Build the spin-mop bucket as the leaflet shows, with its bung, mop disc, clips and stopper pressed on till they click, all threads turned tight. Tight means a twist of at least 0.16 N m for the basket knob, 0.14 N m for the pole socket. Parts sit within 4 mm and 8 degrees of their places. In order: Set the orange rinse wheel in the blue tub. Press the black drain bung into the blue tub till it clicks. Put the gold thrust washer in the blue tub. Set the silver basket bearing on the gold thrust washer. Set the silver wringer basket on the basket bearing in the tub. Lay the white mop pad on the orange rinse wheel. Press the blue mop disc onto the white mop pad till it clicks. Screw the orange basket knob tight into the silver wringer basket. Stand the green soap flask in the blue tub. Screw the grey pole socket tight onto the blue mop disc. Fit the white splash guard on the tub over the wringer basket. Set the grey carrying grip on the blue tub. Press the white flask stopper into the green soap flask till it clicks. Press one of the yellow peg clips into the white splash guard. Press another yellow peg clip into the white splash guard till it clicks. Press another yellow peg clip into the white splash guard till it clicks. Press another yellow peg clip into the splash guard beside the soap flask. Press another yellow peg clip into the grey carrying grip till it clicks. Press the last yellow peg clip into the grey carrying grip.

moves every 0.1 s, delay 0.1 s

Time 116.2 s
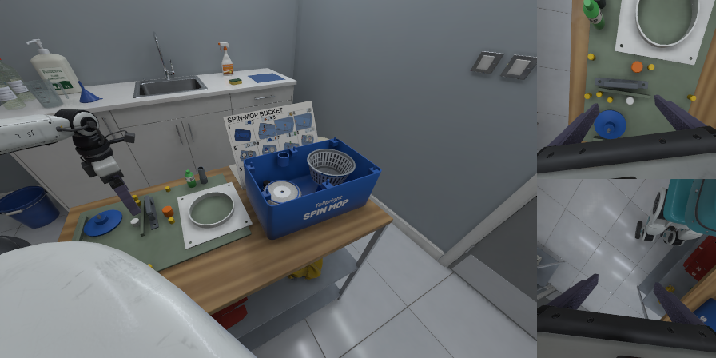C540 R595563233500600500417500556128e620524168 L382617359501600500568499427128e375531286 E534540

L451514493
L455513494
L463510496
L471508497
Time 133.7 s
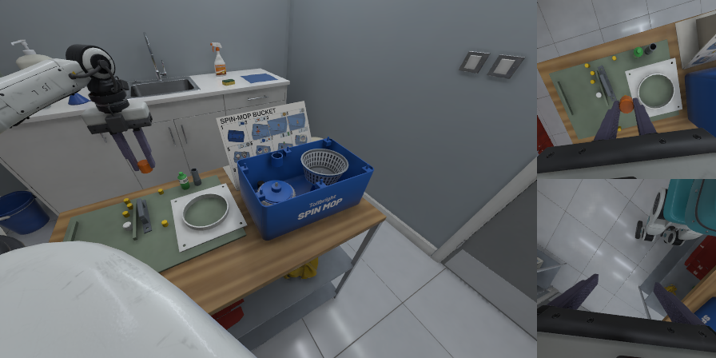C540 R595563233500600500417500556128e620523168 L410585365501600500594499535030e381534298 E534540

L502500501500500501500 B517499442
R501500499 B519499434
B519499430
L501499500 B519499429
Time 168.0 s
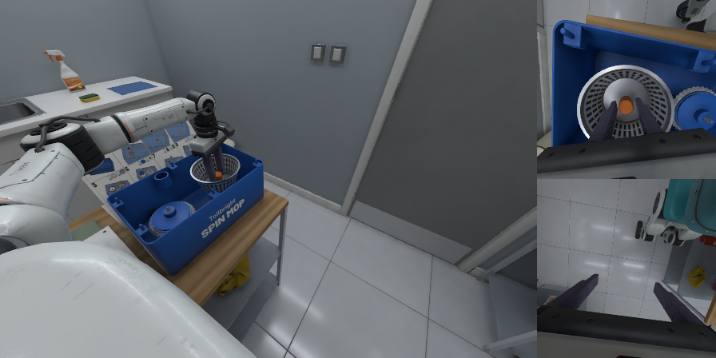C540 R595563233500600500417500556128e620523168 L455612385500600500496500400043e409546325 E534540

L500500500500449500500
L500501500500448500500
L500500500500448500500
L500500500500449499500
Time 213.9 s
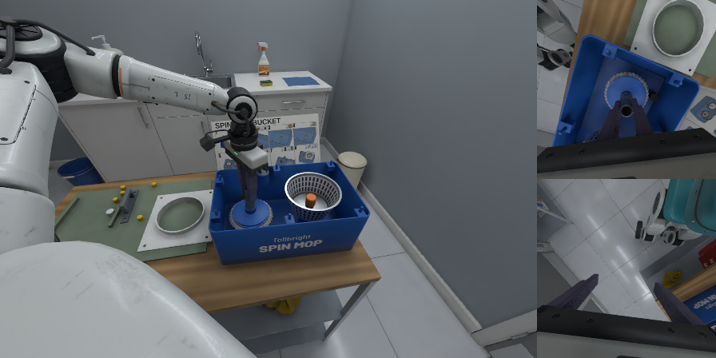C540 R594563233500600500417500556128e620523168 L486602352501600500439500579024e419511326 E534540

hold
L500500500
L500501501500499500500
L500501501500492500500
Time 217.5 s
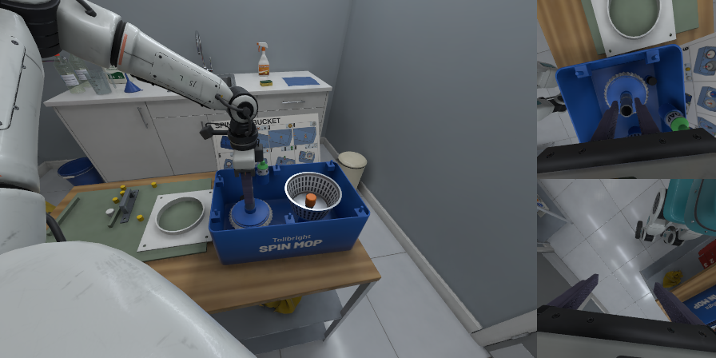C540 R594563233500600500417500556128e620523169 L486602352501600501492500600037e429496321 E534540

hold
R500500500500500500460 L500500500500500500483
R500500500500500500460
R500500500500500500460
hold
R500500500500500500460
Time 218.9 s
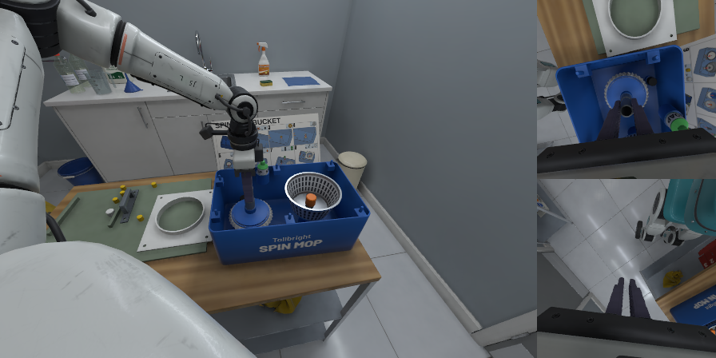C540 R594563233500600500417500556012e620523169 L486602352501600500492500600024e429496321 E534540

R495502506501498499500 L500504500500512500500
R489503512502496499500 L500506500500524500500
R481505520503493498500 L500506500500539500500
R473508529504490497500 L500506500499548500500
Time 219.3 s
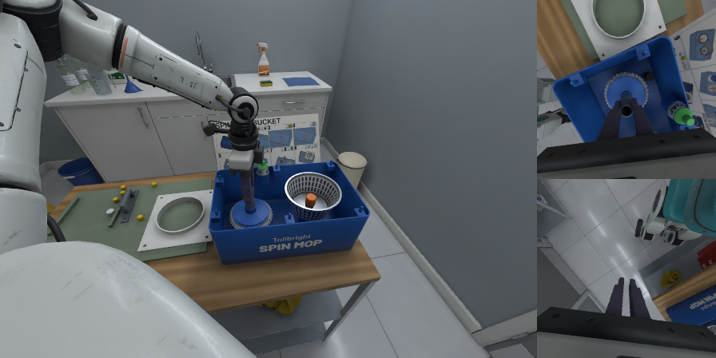C540 R588565240503600504413501549012e621521174 L486602352500600501537499593024e428498322 E534540

R467509536506488497500e502485536 L500506500499551500500e490515506
R464510539507487498500e499485542 L499506500500551499500
R462510540507486498500e497487545 L499506500500551499500
R461510541507486498500e495489547 L500505500500551500500
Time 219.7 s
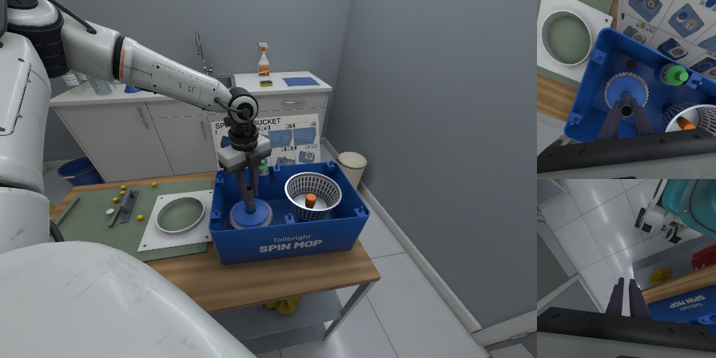C540 R572569257506599514405501530012e621515193 L486602352500600500592500540024e424503324 E534540

R461510542508486499500e492491546 L500505500500551500500
R461510542508486500500e489494545 L499505500500551500500
R461510541508486500500 L499505500500551500500
R461510541508486500500 L499505500500552500500
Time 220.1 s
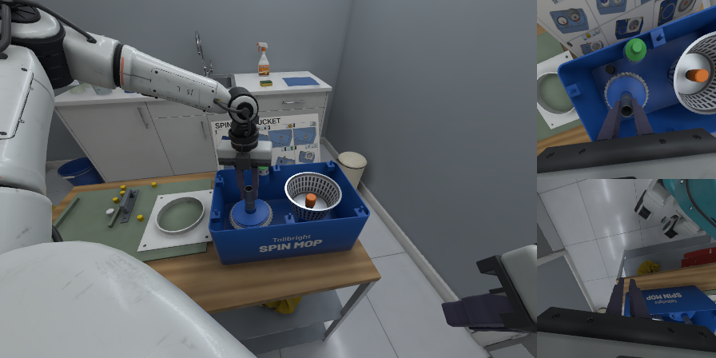C540 R557573273503597524401500512012e616512214 L486602352500600500597500474024e422507325 E534540

R461510541508486500500 L499505500500552500500
R461510541509486500500 L499505500500551500500
R460510541509486501500e480504535 L499505500500551500500e495510502
R460510542508486501500 L499505500500551500500e494511502
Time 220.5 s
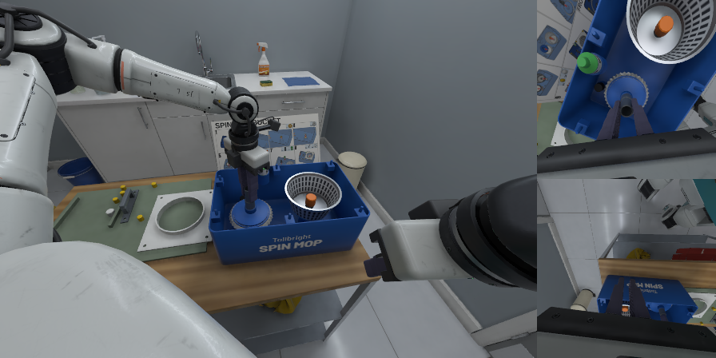C540 R537578292496593537401500488012e608513232 L486602352500600500542500409024e420509326 E534540

R460509542508486501500 L499505500500551500500e497504501
R460509541508486502500 L499505500500551500500e501498500
R461510540508486503500 L499505500500551500500
R461510540508486503500 L499505500500551500500
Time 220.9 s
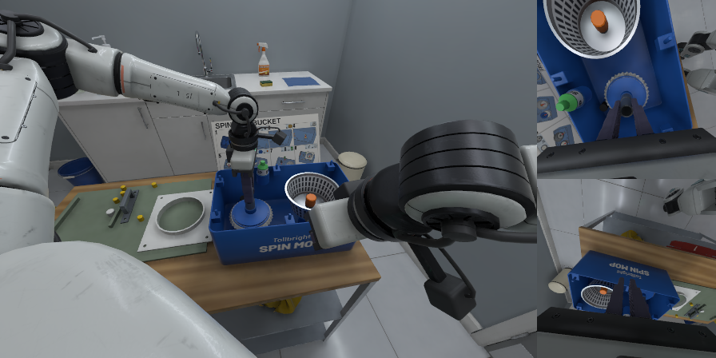C540 R519583310484588544406500467012e598518246 L486602352500600500466500406024e420510326 E534540

R460509541508486503500 L499505500500551500500
R463508538507487503500 L499505500500552500500e501499500
R470507532506489503500 L499505500500552500500
R478506524505492502500 L499505500500551500500
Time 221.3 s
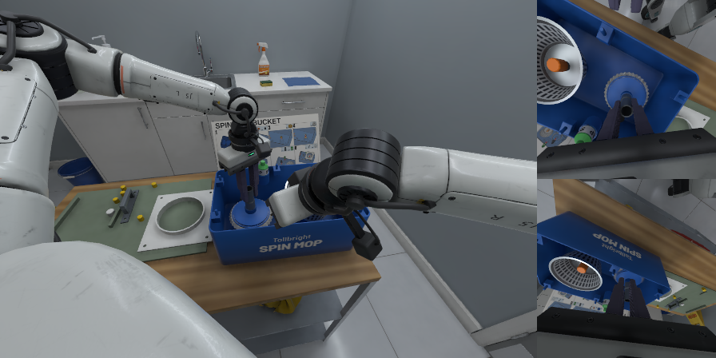C540 R504586323473584548413500451012e588525255 L486602352500600500414501448024e420510326 E534540

R486504516503495501500 L499505501500551500500e500500500
R494502510502498501500 L499505501500551500500e501499500
L500505500500551500500
L500504500500551500500
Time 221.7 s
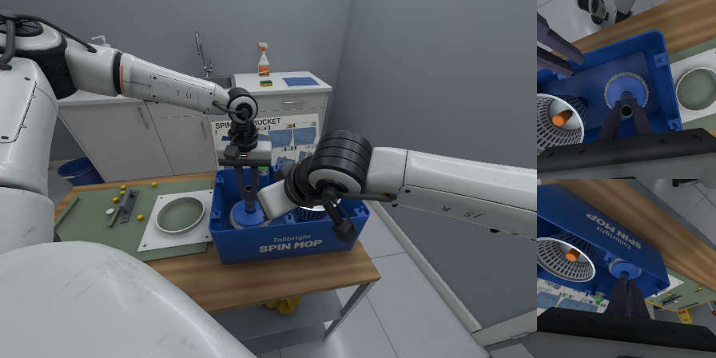C540 R500587328470582549415500447012e585528257 L486602352500600500403500523024e420510326 E534540

L499504500500551500500
L499503500500544500500
L499501500500531500500
L500500500500518500500
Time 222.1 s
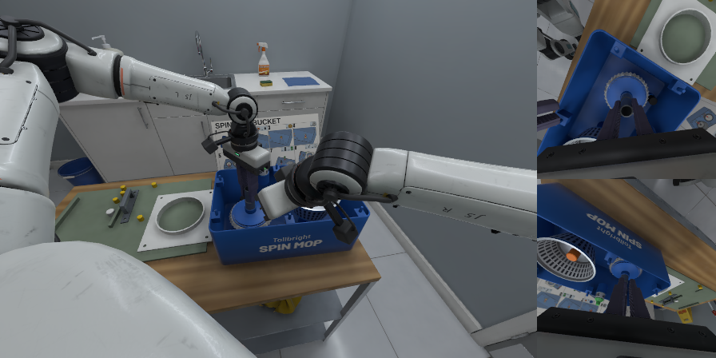C540 R500587328470582549415500447012e586528257 L486602352500600500435500576024e419512326 E534540

hold
L500500500
R500500500
hold
L500500500500500500512
hold
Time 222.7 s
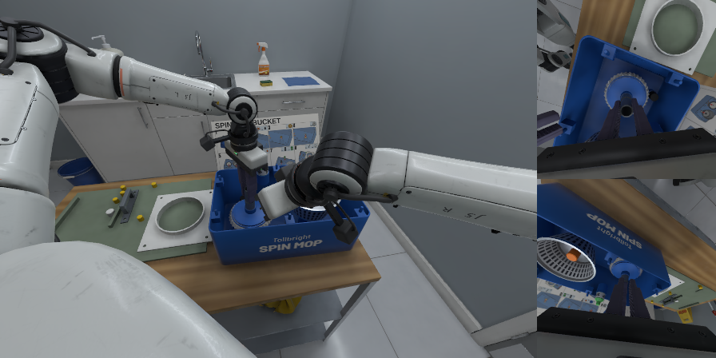C540 R500587328470582549415500448012e586528257 L486602352500600500440500580024e419512326 E534540

hold
hold
R499502501 L500500500500496500500
R497507504 L500500500500489500500
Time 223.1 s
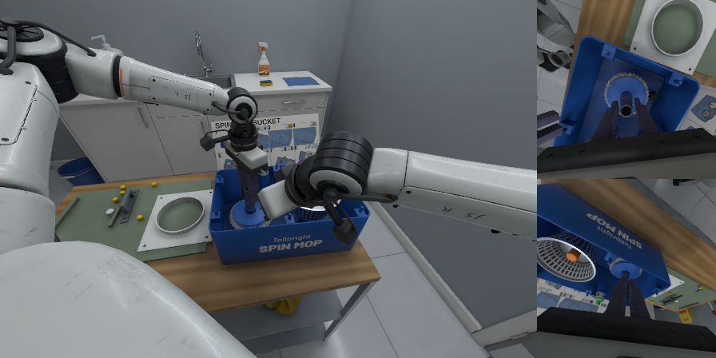C540 R500587328470582549415500447012e585528257 L486602352500600500438500578036e419512326 E534540

R495512507 L500500500500476500500e500500500
R493517510 L500500500500459500500
R492520512500499500500 L500500500500449500500
R493521512 L500500500500447500500
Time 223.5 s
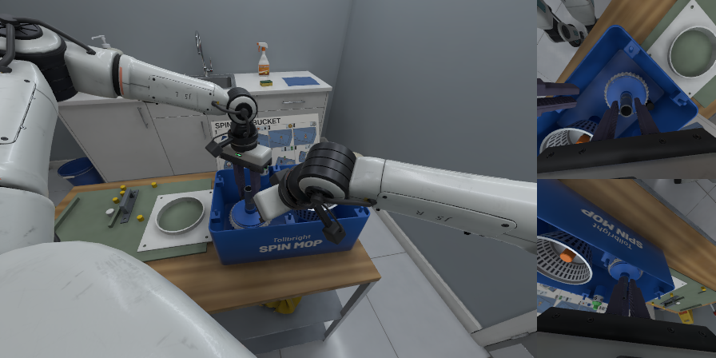C540 R498594332470582548415500447012e581532259 L486602352500600500406500533036e420510325 E534540

R492521512 L500500500500447500500e502496499
R492521512 L500500500499447500500
R492520513 L500500500499447499500
R493521512 L500500500500446500500
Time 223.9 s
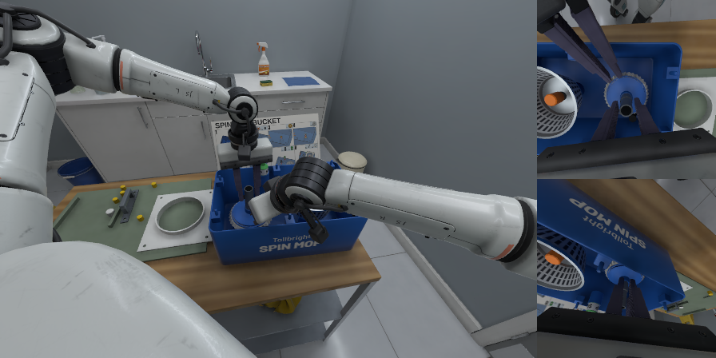C540 R494604337470582548415500447012e575538262 L486602352501600500411500454036e421507325 E534540

R492521512 L500500500500446500500
R492520512 L500500500500447500500
R493518511 L500500500500447500500e504493498
R495513508 L500500500500447500500
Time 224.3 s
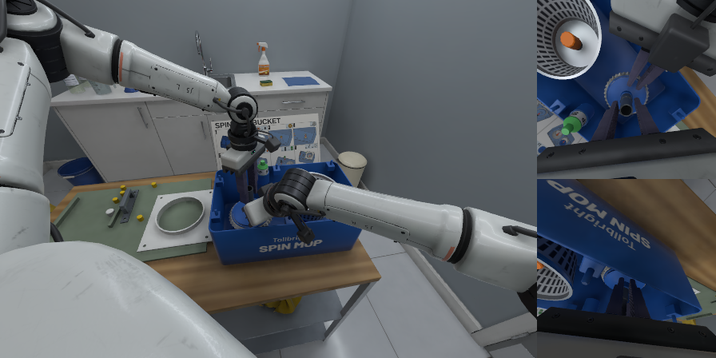C540 R491612343469582548415500447012e569543264 L486602352500600500473500404036e423503324 E534540

R498508505 L500500500500446500500
R499503502 L500500500500446500500
L500500500500447500500
L500500500500447500500e502497499
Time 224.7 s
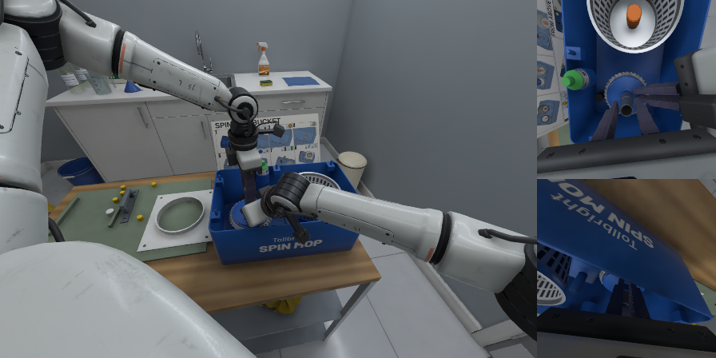C540 R490615344469582548415500447012e567545265 L486602352500600500552500415036e427498322 E534540

L500500500500459500500
L500501500500481500500e498502501
L500500500500495500500
hold
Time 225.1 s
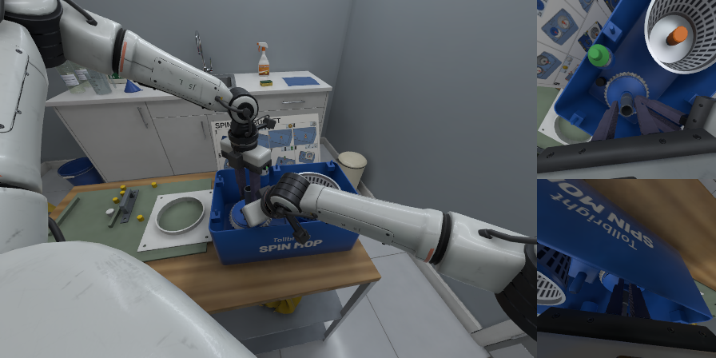C540 R490615344469582549415500447012e567545264 L486602352500600500580500440036e426499322 E534540

hold
L500500500500501500483
hold
hold
hold
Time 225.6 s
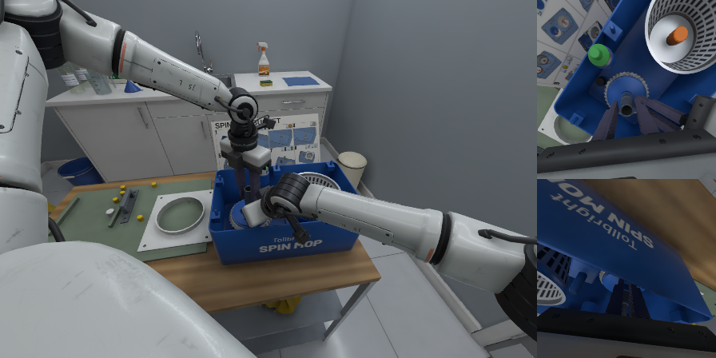C540 R490615344469582549415500447012e567545264 L486602352500600500580500440025e426499322 E534540

hold
hold
R500504500 L500502500500500500493
R500510500 L500504500500500500504
R500510500 L500506500500504500500
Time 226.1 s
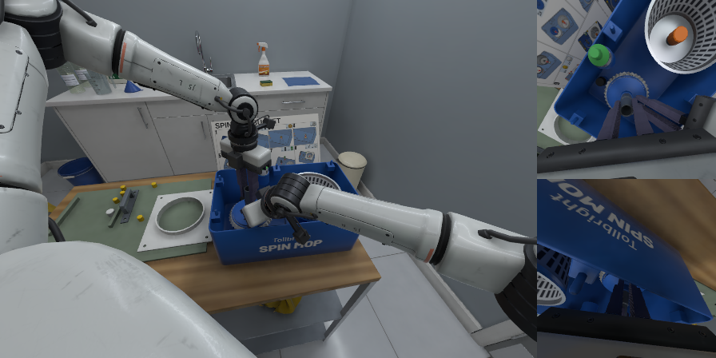C540 R490616344469582549415500447012e567546265 L486602352500600500580500440025e427499323 E534540

R500508500 L500506500500511500500
L499506501499525499500
L499506501499541499500
L499506501499550499500
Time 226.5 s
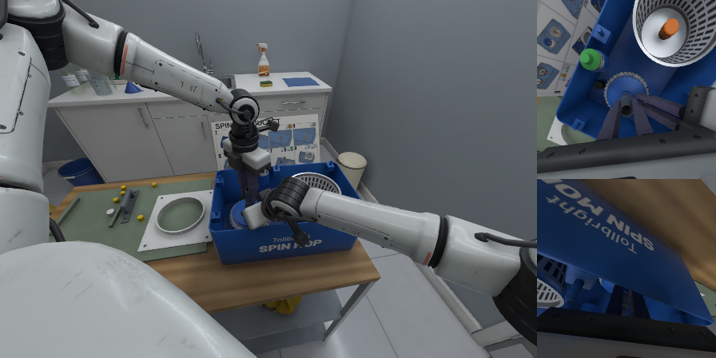C540 R490616344469581549415500447012e567546265 L486602352500600501552501415025e425501324 E534540

L500506501499553500500
L500506501499554500500
L499506501499554499500
L499506501499554499500e491514503
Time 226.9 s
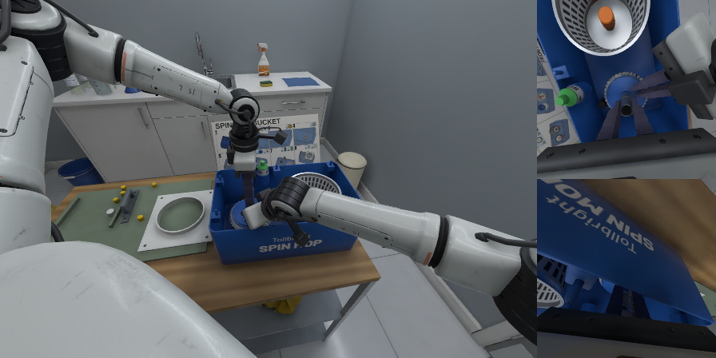C540 R490616344469581549415500447012e567546265 L486602352500600501484501401025e423505325 E534540

L499506501499555500500e493514504
L499506501499555500500e494512503
L499506501499554500500e495510502
L499505501499554499500e496509502
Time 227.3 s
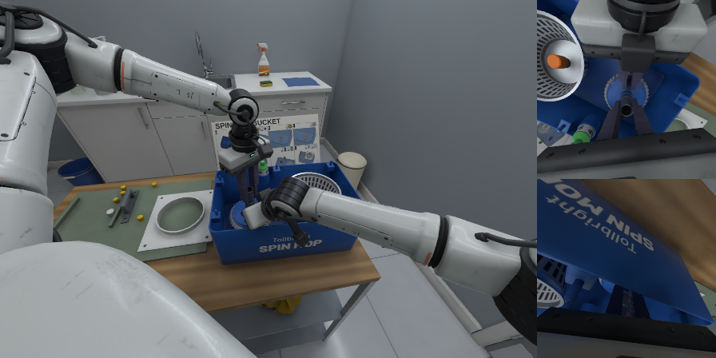C540 R490616344469581549415500447012e567546265 L486602352500600501416501445025e421509326 E534540

R500508501 L499505501499554500500e496509502
L499505502499554500500e500502501
L499505502500555500500e501499500
L499505502500543500500e499501500
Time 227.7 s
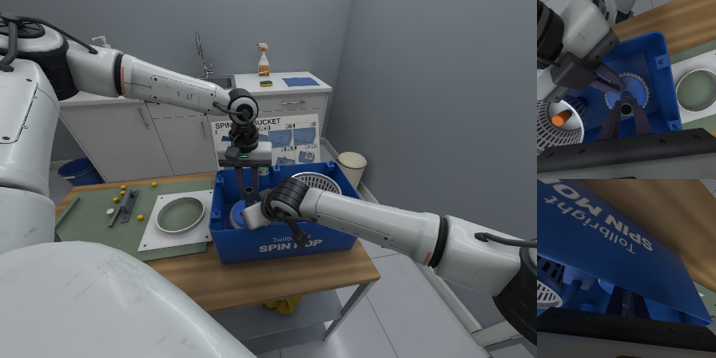C540 R489616344469581549416500446011e567546265 L486603352500600500403500522025e420510326 E534540

L499505502500521500500
hold
hold
L498505502500502499500
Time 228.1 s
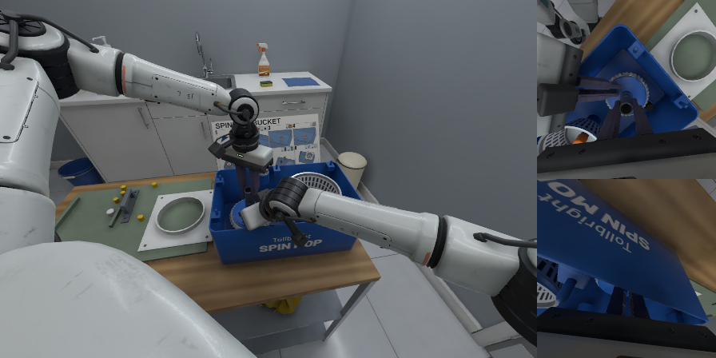C540 R488616343468581549416499446011e567546265 L486602352500600500412500548025e421510326 E534540

hold
hold
hold
R507506505 L499502501
R507503505 L499500501
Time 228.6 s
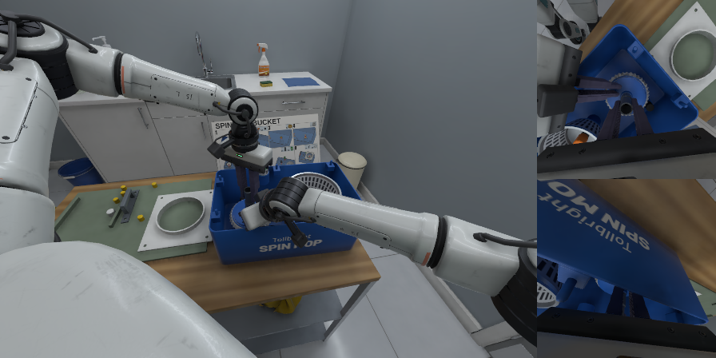C540 R488616343468581549416499446011e567546265 L486602352500600501412500548025e420510326 E534540

L499499501
R505503504
hold
hold
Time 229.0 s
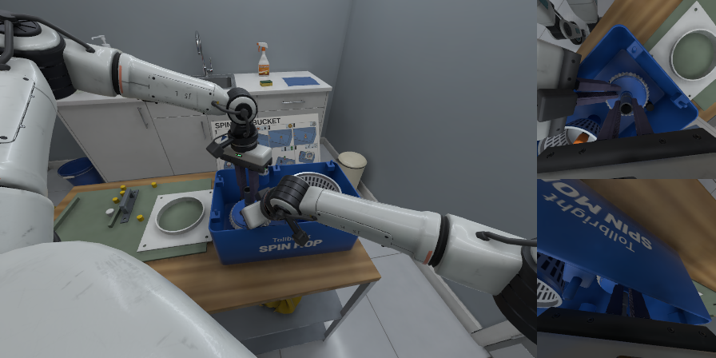C540 R489616344469582548415499447012e567546265 L486602351501600500413501549025e420510325 E534540

L500499501500501500511
hold
hold
hold
hold
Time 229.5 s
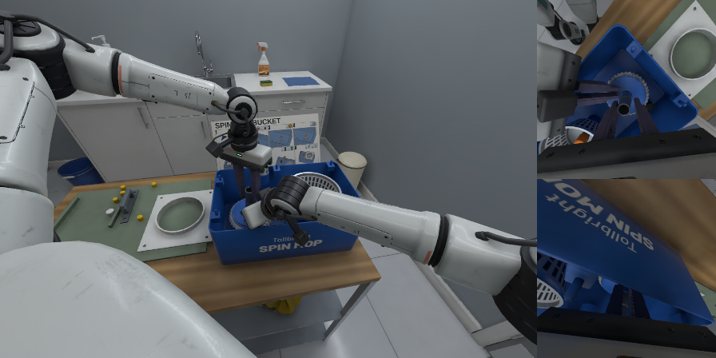C540 R490616344469582549415500447012e567546264 L486602352501600500413501549036e420510325 E534540

L499501500
R501500499 L499498500
R502495498 L500493501
R505485493 L500483500
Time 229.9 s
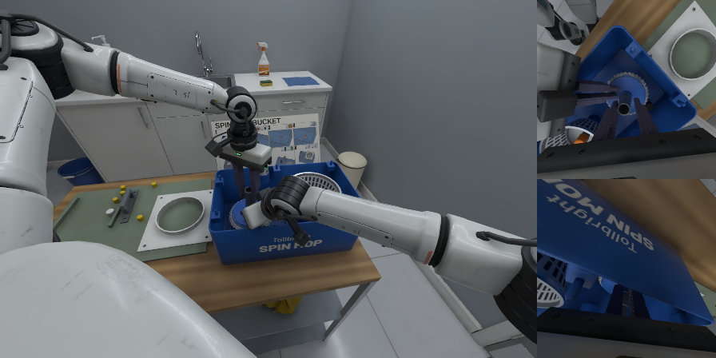C540 R490615343470582549415500447012e568545264 L486600352501600500413501549036e419510325 E534540

R508475487 L499473499
R511468481 L498470500500499500500
R514462477 L496475501
R516458475 L489485501500497501500
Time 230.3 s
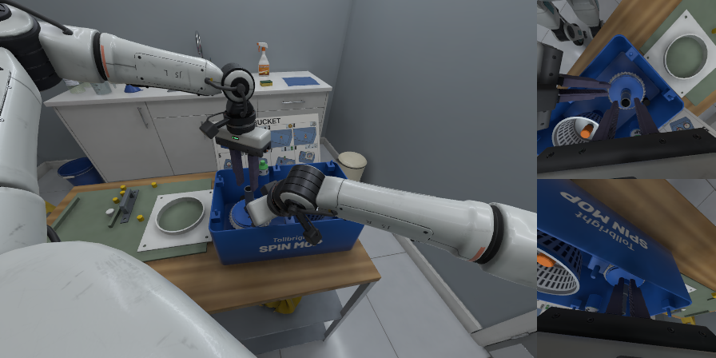C540 R496599334470582549415500447012e577536261 L484588352501600500412501548036e417506322 E534540

R516458475 L481494501500495501500
R513460479 L471500502500493500500
R509463485 L460502503500490500500
R504465491 L451505504499488500500
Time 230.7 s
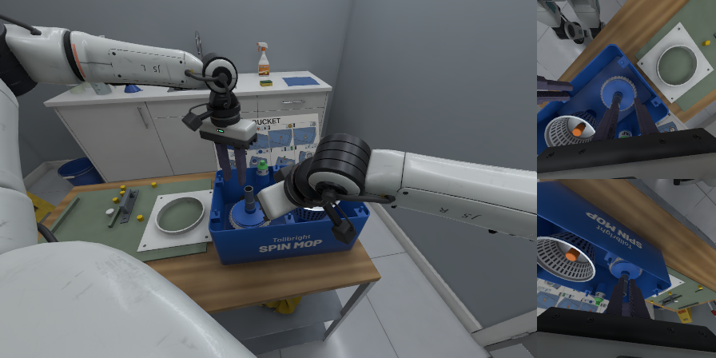C540 R501584327469582549415500447012e586525256 L472587353501600501408501539036e406510318 E534540

R501465497 L448507505500487501500e461536482
R500470500 L447511505500487501500
R500479500 L448515504500487501500
R500489500 L450521503500487501500
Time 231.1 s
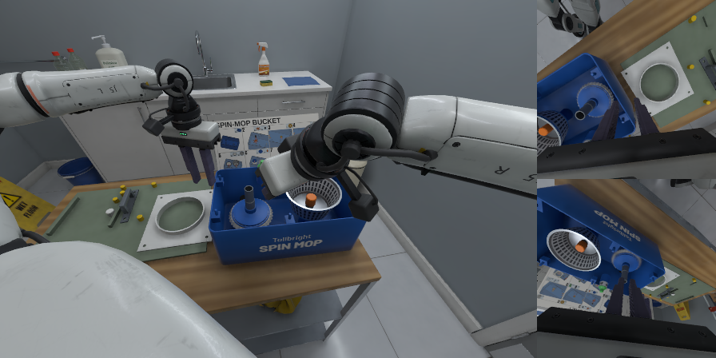C540 R501570326469582549415500447012e586519254 L449592355501600500402501520036e389530309 E534540

L453527503500488501500
L455532504500488501500e489550478
R500500501 L456534504500489502500
R500500500 L455534503500489502500
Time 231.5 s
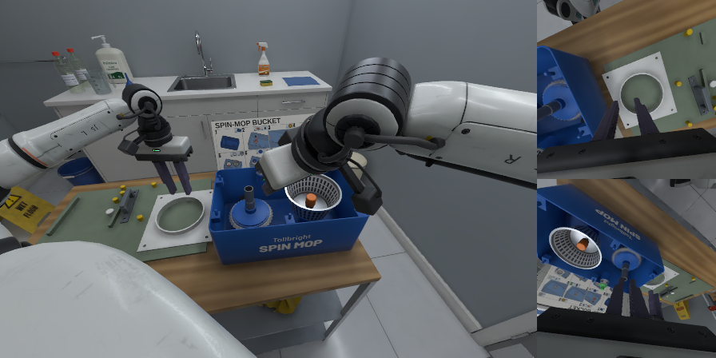C540 R501570326469582549415500447012e586519254 L430605356502600500400502502036e383553298 E534540

L456534504500489501500
L458534504500490501500
L461532503500490502500
L466527503501491502500
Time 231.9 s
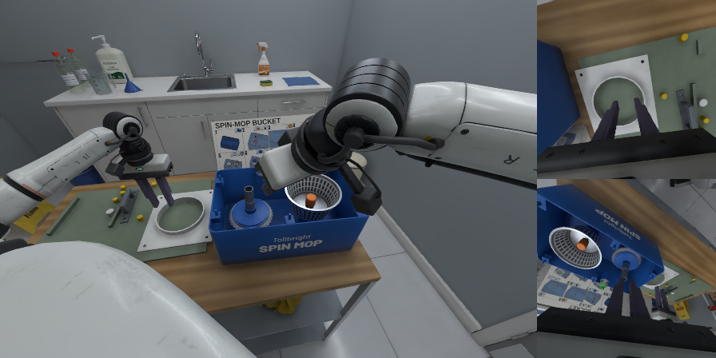C540 R501570326469582548415500447012e586519254 L412620357501600499401501486036e382564289 E534540

L474523503501494501500
L482518501500496501500
L490513501
L496508501
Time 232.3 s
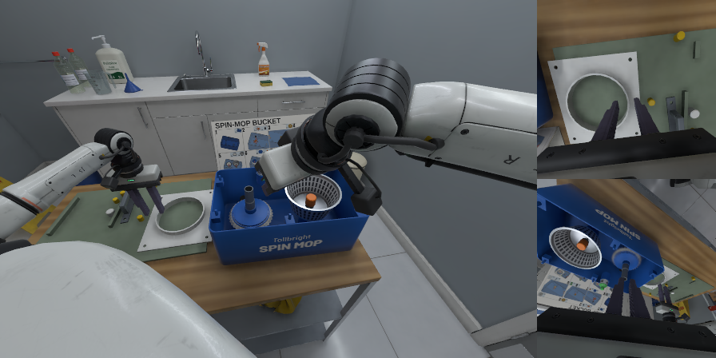C540 R501570326469582549415500447012e586519254 L403629358500600500402500479036e381566286 E534540

L499503500
hold
hold
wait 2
L500503500500499500494
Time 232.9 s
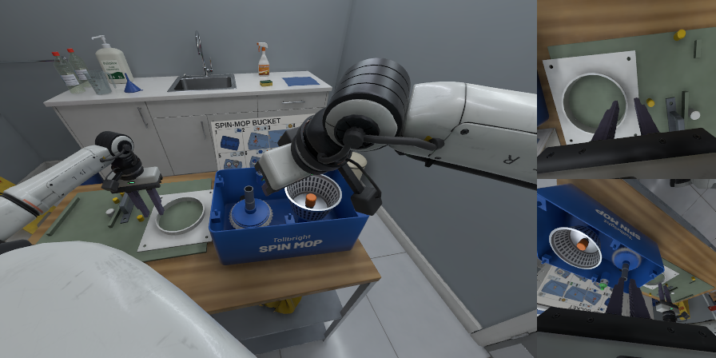C540 R501570326469582549415500447012e586519254 L403629358500600500402500479036e381566286 E534540

L500507500
L500512500
L500516501
L500513501
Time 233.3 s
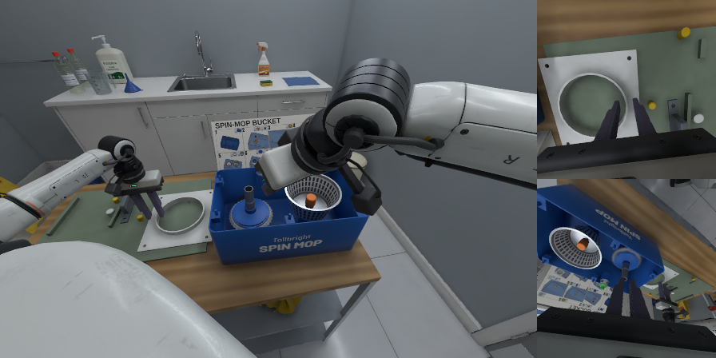C540 R501570326469582549415500447012e586519254 L403635358500600500402500478030e382567286 E534540

L501508500
L501504499
hold
hold
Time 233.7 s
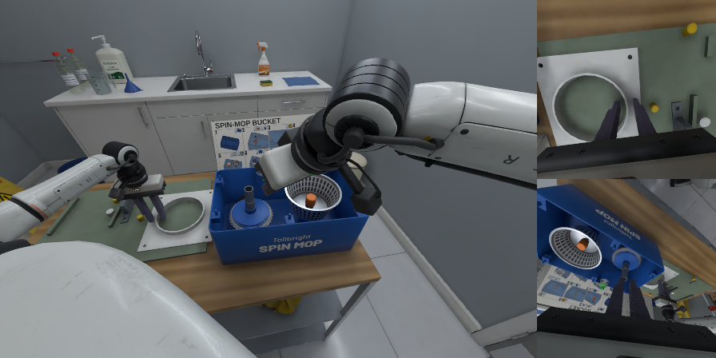C540 R501570326469582549415500447012e586519254 L403637358500600500402500478030e382568286 E534540

L499500500
L498500500
hold
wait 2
L500500500500500499470
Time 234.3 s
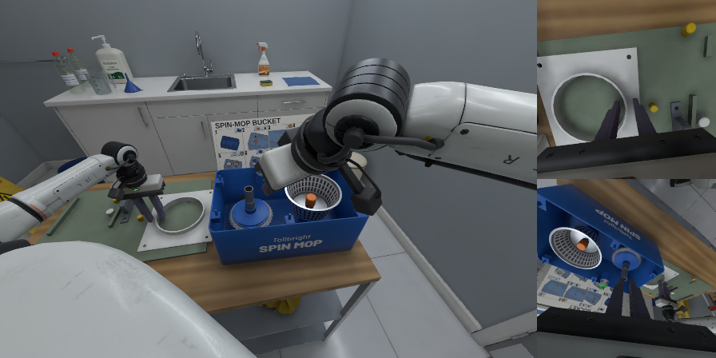C540 R501570326469582549415500447012e586519254 L403637358500600500402500478030e382568286 E534540

hold
L500500500500500500500
hold
hold
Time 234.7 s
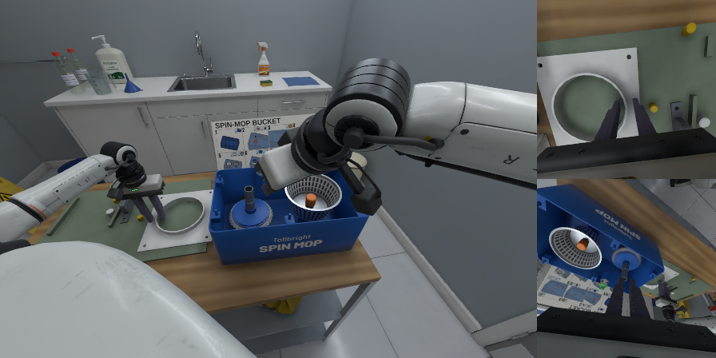C540 R501570326469582549415500447012e586519254 L403637358500600500402500478005e382568286 E534540

hold
hold
hold
L500497500
L500492500
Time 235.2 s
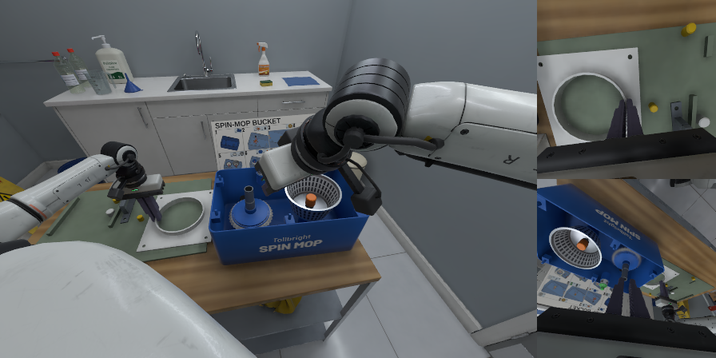C540 R501570326469582548415500447012e586519254 L403636358500600500402500478004e382568286 E534540

L501481500
L501469500
L502459500
L503451500
